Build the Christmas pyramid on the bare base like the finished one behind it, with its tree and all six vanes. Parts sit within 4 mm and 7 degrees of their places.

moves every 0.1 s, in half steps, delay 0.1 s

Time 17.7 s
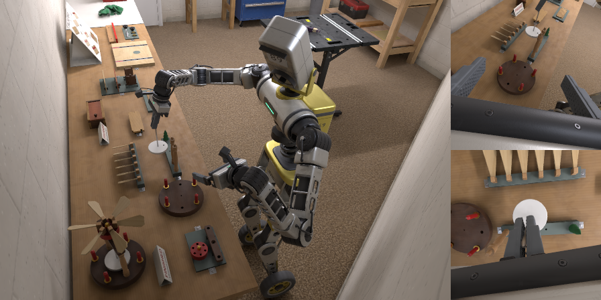C542 R431719524474595486452500588004e473696589 L493692444444547568577500564110e564725409

R527470398500486500500
R546474398498486500500e488464433
R561482403498488500500
R569490410500488500500
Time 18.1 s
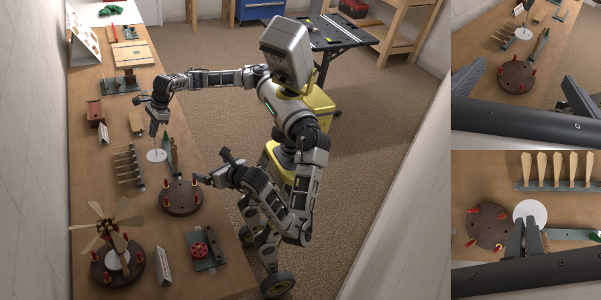C542 R437714505475595483445500583004e471691576 L493692444444547568577500564110e564725409

R577500412500486500500e503490436
R581508417498486500500e503484448
R575518431498486500500e505490454
R562528444500490500500
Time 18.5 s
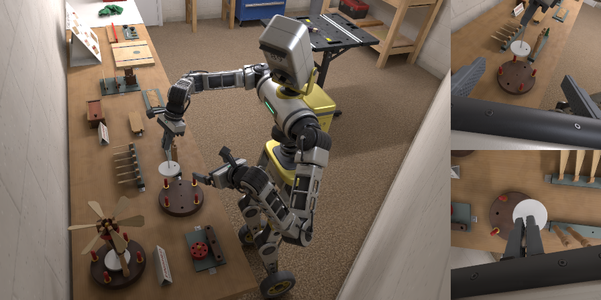C542 R455714484476595480436500577004e472687561 L493692444444547568577500564110e564725409

R541538463500494500500
R523550481500496500500
R507554494
R502552498
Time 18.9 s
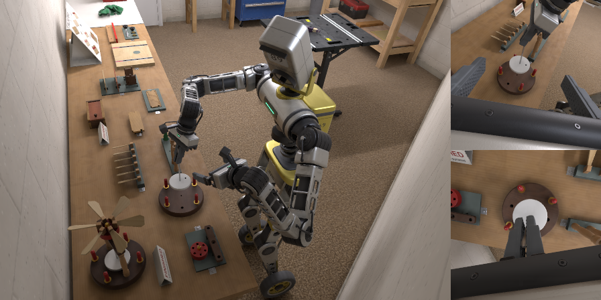C542 R463721478477595480433500574004e473691558 L493692444444547568577500564110e564725409

R500540500
R500526500
hold
hold
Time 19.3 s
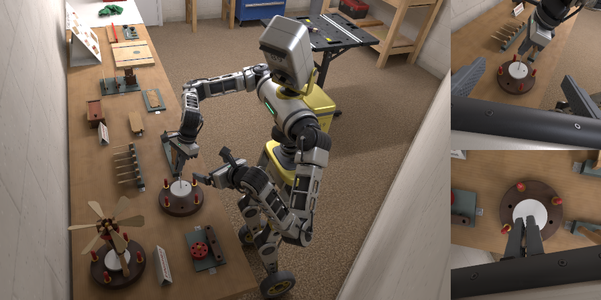C542 R463730477477595479433500574004e473695559 L493692444444547568577500564110e564725409

hold
hold
R498506502500498500500
R498512502
R498512502500498500500
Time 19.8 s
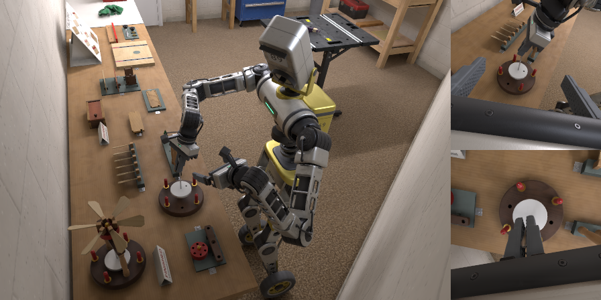C542 R463731477477595479432500573004e473696559 L493692444444547568577500564110e565725409

R500508500
R500510500
R500512500
R500512500
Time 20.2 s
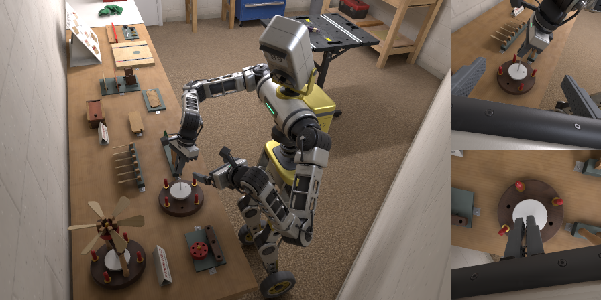C542 R463733477477595479432500573004e473697559 L493692444444547568577500564110e565725409

R500514500
R500516500
R500516500
R500510500
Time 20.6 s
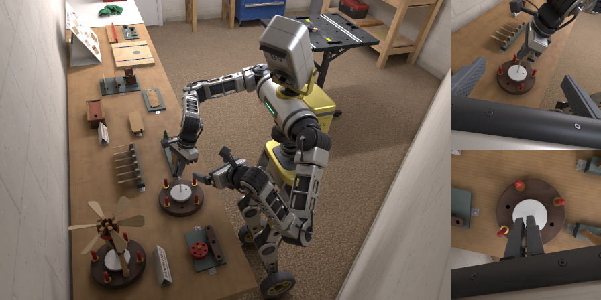C542 R463737477477595479432500573004e474699560 L493692444444547568577500564110e565725409

hold
hold
R500502500500500500516
hold
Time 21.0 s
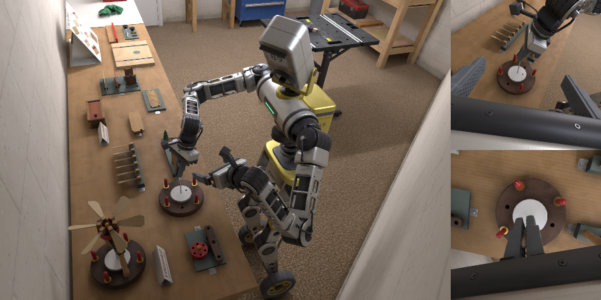C542 R463737477477595479432500573004e474699560 L493692444444547568577500564110e565725409

R500500500
hold
R508498507
R521496520
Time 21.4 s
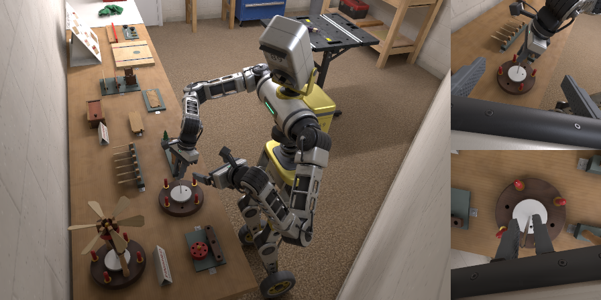C542 R463738478477595479432500573020e474699560 L493692444444547568577500564110e565725409

R535494540
R542492561498500502500
R534498581495498505526
R513508599493498508500
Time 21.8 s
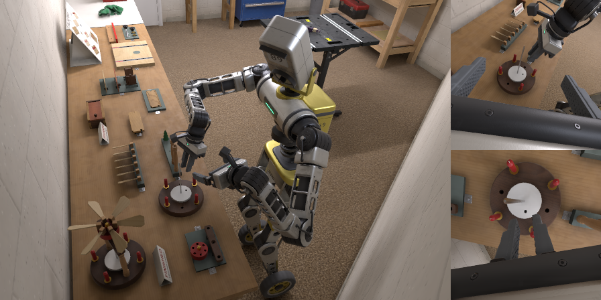C542 R470736488476594478431500573020e473700567 L493692444444547568577500564110e565725409

R495516611491500508500
R484518618490498510500
R483518620490498510500
R481518621490498510500
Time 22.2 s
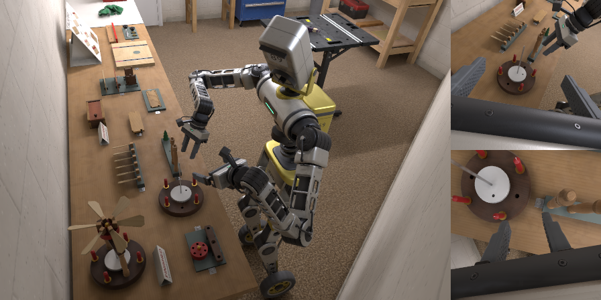C542 R468739512470591470430500572046e477703594 L493692444444547568577500563110e565725409

R476518620490498510500
R470520617490498512500
R461522613490500512500
R450526609490500510500
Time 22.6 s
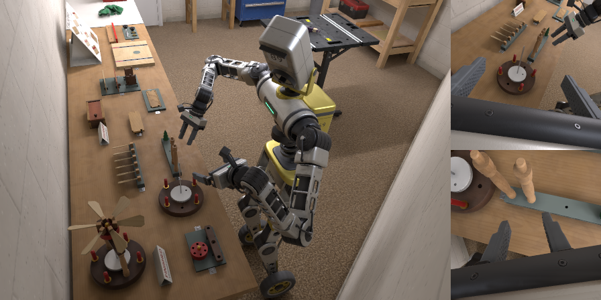C542 R461744540462584462429500571046e499697631 L493692444444547568577500563110e565725409

R441526607488498511500
R438528603488498513500
R438528593488500513500
R442532572490498510500
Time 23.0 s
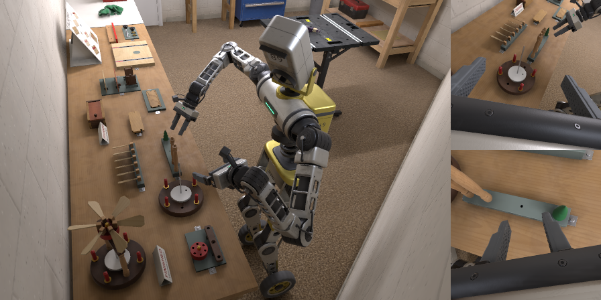C542 R448750561456578455429500570046e514687641 L493692444444547568577500564110e565725409

R450536543493498508500
R459542511497500505500
R464544485
R468546474
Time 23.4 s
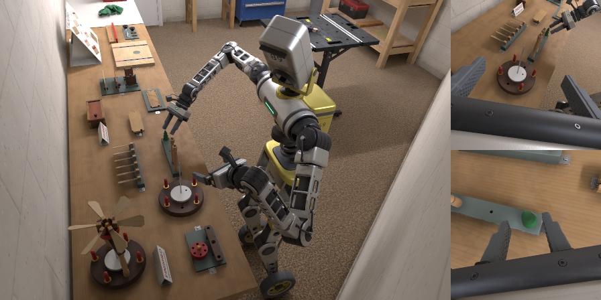C542 R440758566453574452428500570046e513689641 L493692444444547568577500564110e565725409

R477538476
R484526483
R490514492
hold
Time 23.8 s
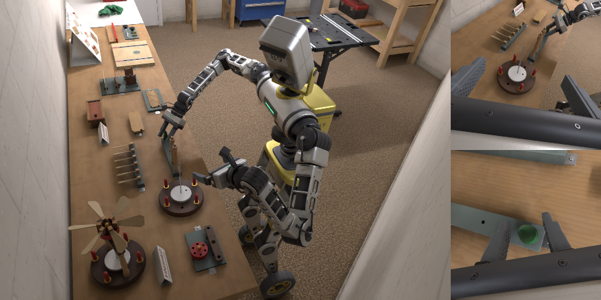C542 R435765561453574452428500570046e507696636 L493692444444547568577500564110e564725409

R500500498
hold
hold
hold
R500500500500500500460
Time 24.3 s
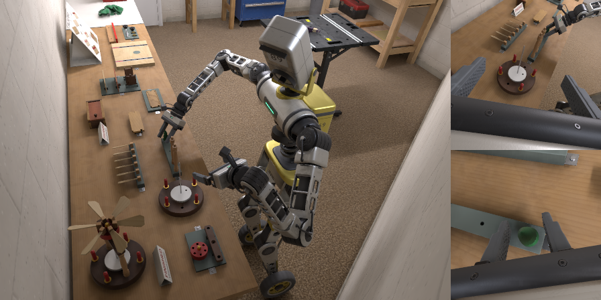C542 R435765561453574452428500570046e507697636 L493692444444547568577500564110e565725409

R500500500500500500460
R500500500500500500463
hold
R500498500
R500488500
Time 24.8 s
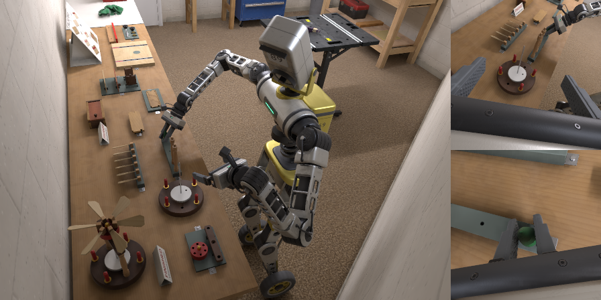C542 R435765561453574452428500570022e506697636 L493692444444547568577500564110e565725409

R502476500
R510464490
R522456477500502500500
R543462452e498490500
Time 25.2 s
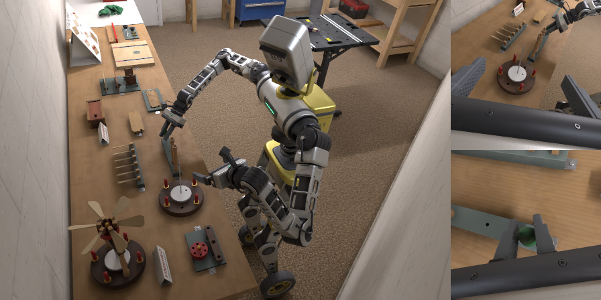C542 R436759560453574452428500570022e508694637 L493692444444547568577500564110e564725409

R563474429500504500500
R572480417500504500500
R576482414500504500500
R571480413500506500500
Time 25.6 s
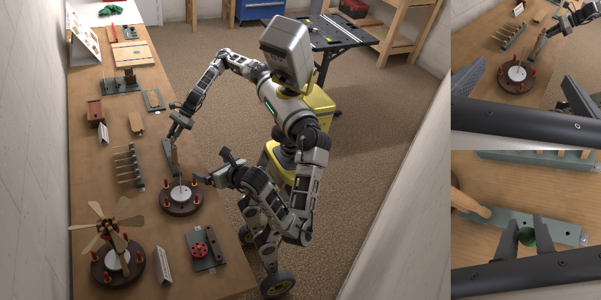C542 R448754547452574453430499571022e506696635 L493692444444547568577500564110e565725409

R564478409500506498500
R553476403500504498500e439554427
R542474399500504500500e433554406
R528472394500504500500e433550387
